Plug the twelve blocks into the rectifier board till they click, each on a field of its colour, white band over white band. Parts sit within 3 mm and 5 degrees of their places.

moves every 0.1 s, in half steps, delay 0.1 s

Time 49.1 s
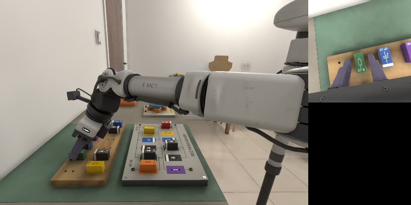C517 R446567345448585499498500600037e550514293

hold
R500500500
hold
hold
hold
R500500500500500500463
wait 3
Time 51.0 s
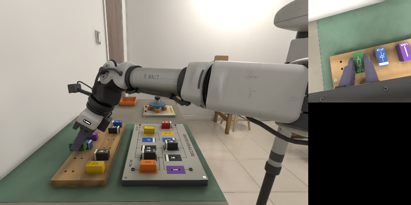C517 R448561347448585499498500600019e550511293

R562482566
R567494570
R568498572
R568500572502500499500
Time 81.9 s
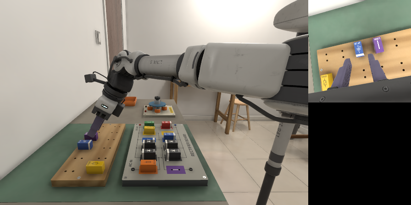C517 R452558359451587499497500600037e547507298

R477518498
R492510500
hold
R500500500
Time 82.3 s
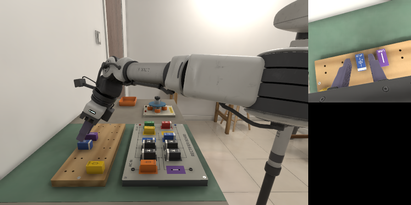C517 R446561359450586499497499600037e544510300

R500502500
R500516500498500501500
R499536498
R499542498
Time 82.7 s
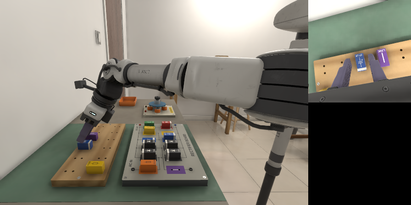C517 R446564359449586498497500600037e544510300

R499536498
R500520500
hold
hold
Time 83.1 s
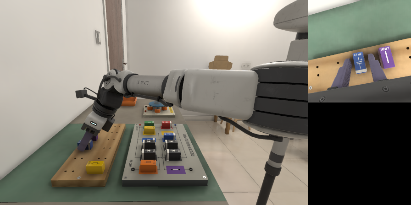C517 R446570358449586498497500600037e543514300

R502500499
R502500499500500500463
R500500500
hold
hold
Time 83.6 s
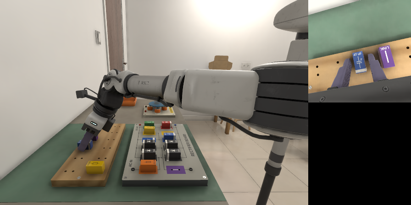C517 R446570358449586498497500600037e543514300

hold
hold
hold
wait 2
R500482500
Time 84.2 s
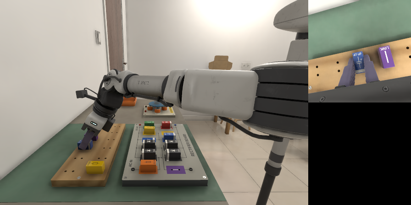C517 R446570358449586498497500600019e543514300

R500462500
R511446501
R524442506
R550452515
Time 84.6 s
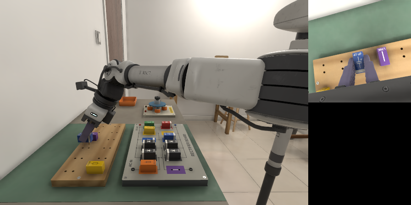C517 R447562359449586498497500600019e544511300

R575468523
R592486524
R596496525
R597500527502500499500
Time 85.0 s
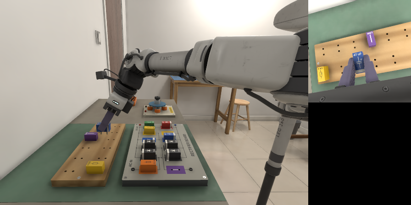C517 R463556363449586498497501600019e550504296

R599502528
R599502526e523512477
R597504527e515522479
R586516524e510518485
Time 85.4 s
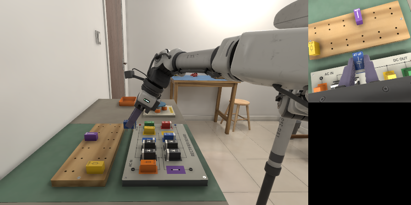C517 R483556369449586499497500600019e557502292

R572530521
R547540514
R522540506
R507528502
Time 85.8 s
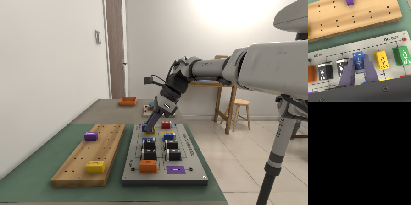C517 R495561372449586498497501600019e558505290

hold
hold
hold
R500506500
R501512498
